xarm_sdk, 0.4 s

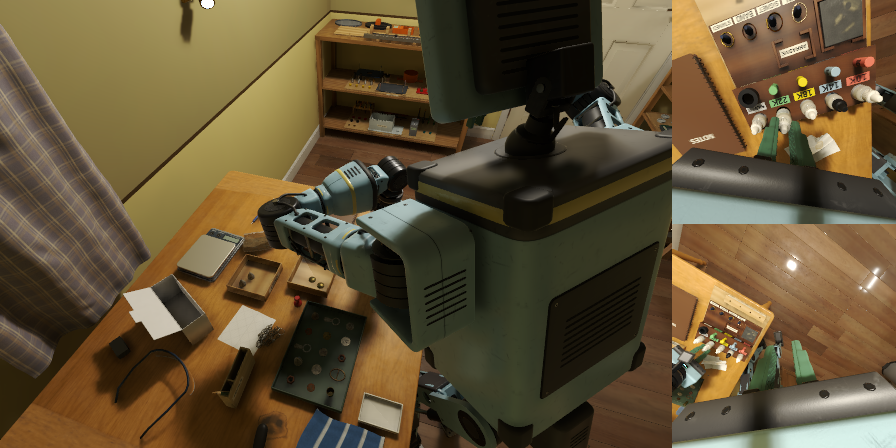R 438 -265 334, 0 0 -100, 1 -100 0, 23. L 376 51 93, 1 0 -100, -96 -29 -1, 15. Base. Camera -186 485 843, 62 -30 -72, -44 -90 0
right.set_servo_cartesian([437.9, -265.3, 334.0, 179.8, -0.1, 0.6])
right.set_gripper_position(176)
left.set_servo_cartesian([375.8, 50.6, 93.0, -179.5, 0.1, -73.4])
left.set_gripper_position(119)
base.move(0.0, 0.0, 0.0)

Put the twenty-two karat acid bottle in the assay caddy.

right.set_servo_cartesian([438.0, -265.2, 333.7, 179.8, -0.1, 0.6])
left.set_servo_cartesian([375.9, 50.6, 83.5, -179.5, 0.1, -73.4])
left.set_gripper_position(82)
base.move(0.0, -0.2, 0.0)
